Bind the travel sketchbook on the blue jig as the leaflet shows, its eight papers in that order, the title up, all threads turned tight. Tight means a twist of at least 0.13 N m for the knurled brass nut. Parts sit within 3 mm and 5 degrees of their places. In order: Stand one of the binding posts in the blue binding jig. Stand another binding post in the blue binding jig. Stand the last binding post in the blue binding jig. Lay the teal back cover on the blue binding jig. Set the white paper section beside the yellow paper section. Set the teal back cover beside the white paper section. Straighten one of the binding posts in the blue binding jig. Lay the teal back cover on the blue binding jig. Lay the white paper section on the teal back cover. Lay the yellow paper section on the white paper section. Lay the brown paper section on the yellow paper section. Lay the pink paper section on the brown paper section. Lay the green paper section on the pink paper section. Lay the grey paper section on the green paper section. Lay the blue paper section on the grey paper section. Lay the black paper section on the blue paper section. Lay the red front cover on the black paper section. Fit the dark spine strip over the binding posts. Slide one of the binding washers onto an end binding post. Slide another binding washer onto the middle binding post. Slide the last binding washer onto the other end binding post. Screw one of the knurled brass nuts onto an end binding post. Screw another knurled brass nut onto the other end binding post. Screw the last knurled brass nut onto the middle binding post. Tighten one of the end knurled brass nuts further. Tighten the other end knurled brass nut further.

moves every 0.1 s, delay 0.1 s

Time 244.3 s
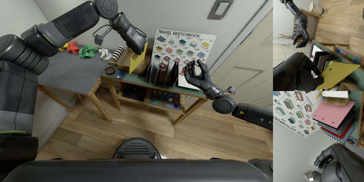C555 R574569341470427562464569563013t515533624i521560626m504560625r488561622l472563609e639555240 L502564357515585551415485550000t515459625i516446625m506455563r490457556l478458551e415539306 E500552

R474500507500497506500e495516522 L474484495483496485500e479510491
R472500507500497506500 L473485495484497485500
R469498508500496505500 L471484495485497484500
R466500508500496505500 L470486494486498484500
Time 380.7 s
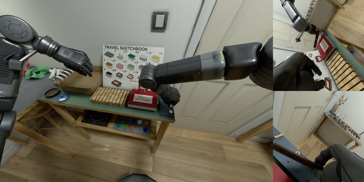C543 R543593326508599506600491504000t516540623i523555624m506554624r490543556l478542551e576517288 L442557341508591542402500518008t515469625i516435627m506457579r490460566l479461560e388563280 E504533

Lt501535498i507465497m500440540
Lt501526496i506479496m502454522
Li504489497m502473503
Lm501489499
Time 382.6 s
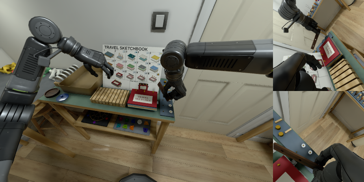C543 R538581326463593507593537504000t516540623i523555624m506554624r490543556l478542551e596517279 L461559342504595532400502509047t515483624i524423625m506419625r490460566l479461560e397563288 E504533

R489500501500500522500 L535501500494496500500t500498500i500504500m500505500
R489500501500500522500 L534502501494495500500t500502500i500501500m500499500
R489501501500500521500 L534502500495496500500t500496500i500503500m500501500r500500499l500500499
R489501501500500521500 L534502500495495500500t500499500i500501500m500502500r500500501l500499500
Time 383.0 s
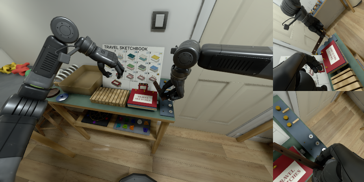C543 R533581327438578506579562503000t516540623i523555624m507554625r490543556l478542551e604522276 L474560342502597525400502502040t515481624i524428625m506425625r490460566l479461560e405562293 E504533

R489501501500500521500 L534502500495495500500t500497500i500502500m500502500r501500500
R489502501500500522500 L533503501495495500500t500491498i499504499m500505499r500500498l500499498
R489502501500500522500 L532503500495496499500t499500500i500499500m500501500r500501500l500501500
R488502501500500522500 L529504500495496499500t500502500r500500501l500501500
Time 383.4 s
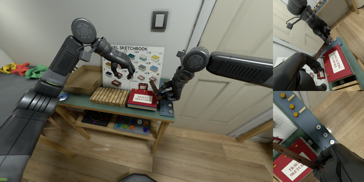C543 R528581328419558506558581503000t516540623i523555624m507554625r490543556l478542551e611531274 L487562342501598518400501496030t515474624i523431625m506429625r490460565l479460559e414561298 E504533

R487501501500500522500e513521493 L527505500496496500500
R487502501500500521500 L524505500496496500500
R488502501500500521500 L522505500497497500500
R488503500500500519500 L520506499497497499500
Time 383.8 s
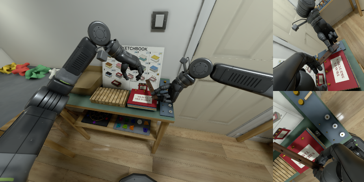C543 R522581329406533506534594503000t516540623i523555624m507554625r490543556l478542551e616539271 L497564342500599512400501491035t515478624i524428625m506428625r490460566l478461559e422561301 E504533

R491501500501501516500 L519507500497497500500
R494500500501500509500 L519508499496497500500
L518507499496497500500e512499503
L518508499497497500500
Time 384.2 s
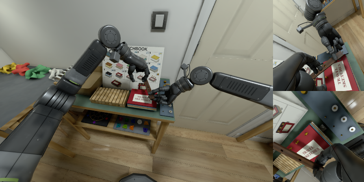C543 R519581329402516507516599503000t516540623i523555624m507554625r490543556l478542551e619547270 L505567342500600507401501487036t515478624i524428625m506428625r490460566l478461559e427561302 E504533

L517508500497497500500
L517508500497497499500
L516507499497498499500
L515507499498498500500
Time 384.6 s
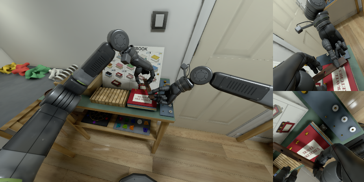C543 R519581329401516506516599504000t516540623i523555624m507554625r490543556l478542551e619547270 L512570342500600503401500483036t515478624i524428625m506428625r490460566l478461559e432561303 E504533

L512506499498498500500
L508503499
hold
hold
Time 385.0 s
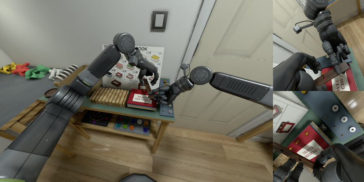C543 R519581329401516506516599504000t516540623i523555624m507554625r490543556l478542551e619547270 L516572342500600500402500481036t515478624i524428625m506428625r490460566l478461559e436562303 E504533

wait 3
R498499499 L498499499
R497499499 L496499499
hold
hold
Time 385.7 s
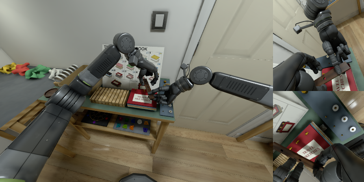C543 R519581329401516506516599504000t516540623i523555624m507554625r490543556l478542551e618547270 L516572342500600500402500481036t515478624i524428625m506428625r490460566l478461559e435562303 E504533

L499499499
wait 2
L500503499
L501510499500502501500
L502514499501503501500
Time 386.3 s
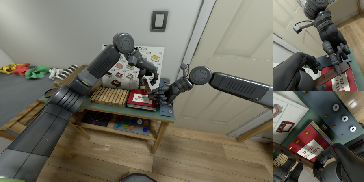C543 R519581329401516506516599504000t516540623i523555624m507554625r490543556l478542551e618547270 L515573342500600500402500481036t515478624i524428625m506428625r490460566l478461559e435563303 E504533

R499499499 L501513499
L500510499
L499509499
L499507499
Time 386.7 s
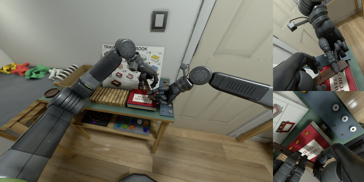C543 R519581329402516506516599503000t516540623i523555624m507554625r490543556l478542551e618547270 L516578342499600501401499484036t515478624i524428625m506428625r490460566l478461559e435565303 E504533

hold
hold
hold
L500498499
L501498499t500496500i500502500m500502500r500500499
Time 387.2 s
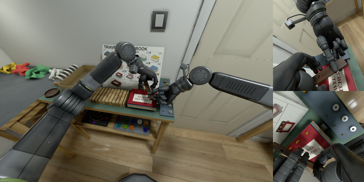C543 R519581329402516506516599504000t516540623i523555624m507554625r490543556l478542551e618547270 L516580342499600501401499484036t515478624i524428625m506428625r490460566l478461559e435567303 E504533

Lt500498500
Rm499492496 Lt500496500i500505500m500505500
Lt500496500
Li500505500m500505500
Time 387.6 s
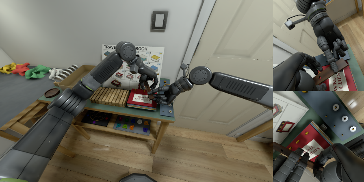C543 R519581329402516506516599504000t516540623i523555624m507554625r490543556l478542551e618547270 L517580342499600501401499484029t515475624i524431625m506432625r490460566l478461559e435567303 E504533

Lt500497500i500505500m500505500
Lt500497500i500505500m500505500
Lt500501500i500505500m500505500
Lt500497499i500501499m500501499
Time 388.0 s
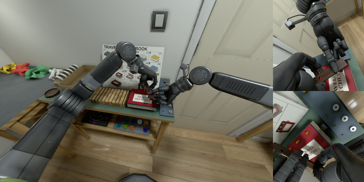C543 R519581329402516506516599504000t516540623i523555624m507554624r490543556l478542551e618547270 L517580342499600501401499484022t515473624i524436626m506437626r490460566l478461559e435567303 E504533

Lt500492498i499502499m500502499r500500498l501499499
Lt501486496i499504498m500503498r500500497l501499497
Lt501487497m500505498
Li499506498r500500497l501500497
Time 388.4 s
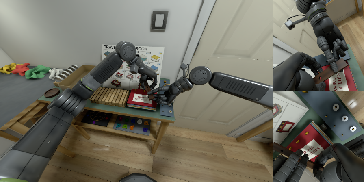C543 R518581329401516506516599504000t516540623i523555624m507554624r490543556l478542551e618547270 L517580342499600501401499484020t515471624i524436625m506436625r491460563l479460557e435567303 E504533

Lm499506498r500500497
Ll500500498
Li499506499r499500497l500500498
hold
Lr500499497l500499498
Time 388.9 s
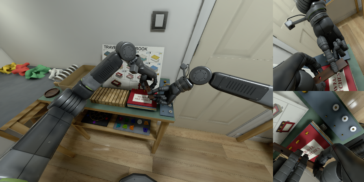C543 R519581329401516506516599504000t516540623i523555624m507554624r490543556l478542551e618547270 L517580342499600501401499484020t515471624i523437625m506437625r490460559l479460554e435567303 E504533

Rt501509497i500495498m499496498
Rt500499500i500499500m500499500
Ri500501500m500501500 Lr499499499l500499499
Rt500499500i499502500m500502500
Rt500499500i500502500m500503500
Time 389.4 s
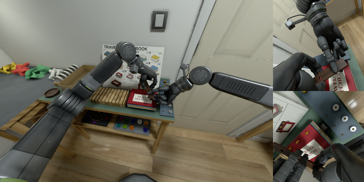C543 R519581329401516506516599504003t516538623i523556625m507555625r490543556l478542551e618547270 L517580342499600501401499484020t515471624i523437625m506437625r490459557l478459552e435567303 E504533

Rt500498500i500503500m500503500 Lt500488497r500499499l500499499
Rt500496500i500503500m500503500
Ri500503500m500505500r500499502l500499501
Rt499496501i500503500r500500504l501497503
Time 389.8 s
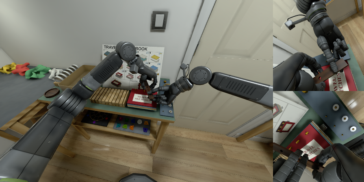C543 R519581329401516506516599504009t516535623i523559625m507559625r490543556l478542551e618547270 L517580342499600501401499484020t515471624i523437625m506437625r490458556l478458551e435567303 E504533

Rt499497501i501503500r500499503l501498505
R505498498r500498506
R515496498t500498501r500498505
R524495497501499499500i500501501r500499505l500501503
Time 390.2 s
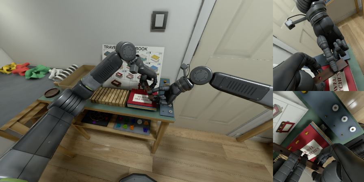C543 R520581329402516506516599504016t515532624i524563625m507562625r490541562l479539556e619547270 L517580342499600501401499484020t515471624i523437625m506437625r490458556l478458551e435567303 E504533

R526494497504495498500t500499500r500500502l500500504
R523495497507491496500r500500502l500499502 L499499500500497500500
R518497498510487494500l500500501 L497501500500491500500
R513497498512485492500l500500501 L496503501500485500500
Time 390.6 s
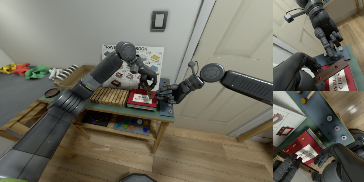C543 R529580328402519500519598511018t515530624i524563626m507563625r490540565l478539559e622548265 L516580342499600501402499481020t515471624i523437625m506437625r490458556l478458551e435567303 E504533

R512497498513485492500 L495504501500481500500
R512496497513485492500 L496504502500479500500
R513497497513485492500e501494498 L496504501500478500500
R513496497513484492500 L496504501500478499500
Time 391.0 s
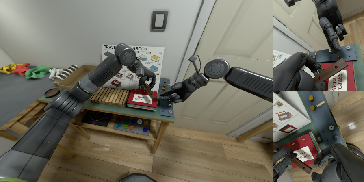C543 R535579327406530485524592531018t515530624i524563626m507563625r490540566l478539560e623547264 L515582343499600501409499458020t515471624i523437625m506437625r490458556l478458551e432568302 E504533

R512497497513485492500 L496504501500479499500
R512497497512485492500 L496504502500479500500
R512497497512485492500 L496504502500478500500
R512496497513484492500 L496504502500478500500
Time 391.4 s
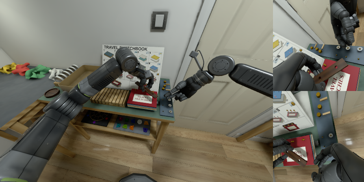C543 R540579325414543473525582551018t515530624i524563626m507563625r490540566l478539560e624545263 L514584344499600500425499434020t515471624i523437625m506437625r490458556l478458551e431569302 E504533

R512496496513484492500 L496504502500478500500e501499501
R511496496513485492500 L496504502500478500500
R511497496513485492500 L495504501500478500500
R510497497513485492500 L496503501500479500500
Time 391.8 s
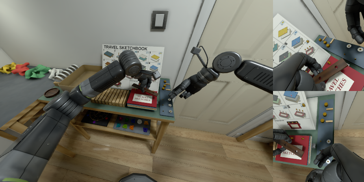C544 R545578324426557465521570568018t515530624i524563626m507563625r490540566l478539560e625544262 L513586345499600500447499415020t515471624i523437625m506437625r490458556l478458551e431569302 E504533

R509497498512484492500 L496504501500479500500
R508498500512484492500 L497503501500480500500
R507498501513485493500e501497498 L496503501500483500500
R507499500513485493500e502496496 L497502501500488500500
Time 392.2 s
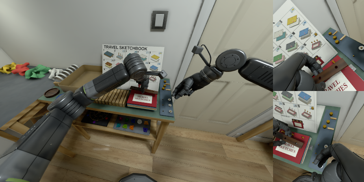C544 R550579324440570461511556582018t515530624i524563626m507563625r490540566l478539560e625544261 L512587346500600499472499404020t515471624i523437625m506437625r490458556l478458551e434569302 E504533

R507498500513485492500
R507499500513485492500
R506499500513485492500
R506499500513485492500
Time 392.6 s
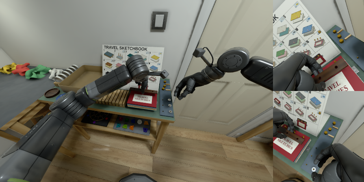C543 R553579324455582464499540592018t515530624i524563626m507563625r490540566l478539560e626543260 L511588346500600499479499402020t515471624i523437625m506437625r490458556l478458551e435570302 E504533

R506499500512485492500
R507499500513484492500
R507500499513484492500
R507499499513485492500
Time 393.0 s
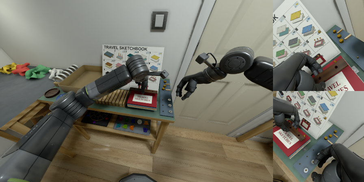C543 R557580325471591470483525595018t515530624i524563626m507563625r490540566l478539560e627543258 L511588346500600499479499402020t515471624i523437625m506437625r490458556l478458551e435570302 E504533

R507499499512485492500
R506499499512485493500
R506500500512485493500
R507500499513485492500
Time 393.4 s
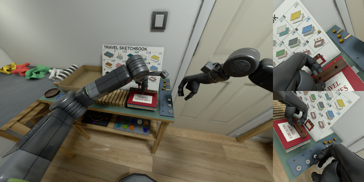C543 R560580325485597481465513593018t515530624i524563626m507563625r490540566l478539560e629544255 L511588346500600499479499402020t515471624i523437625m506437625r490458556l478458551e435570302 E504533

R507500499513485492500
R507500499512486493500
R505500499510488494500
R503499499507491496500
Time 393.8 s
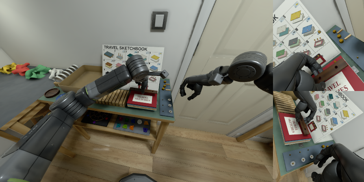C543 R564581326497600496449502586018t515530624i524563626m507563625r490540566l478539560e631546252 L511588346500600499479499402020t515471624i523437625m506437625r490458556l478458551e435570302 E504533

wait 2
R499499499
hold
L499499500
L501499507501500499500
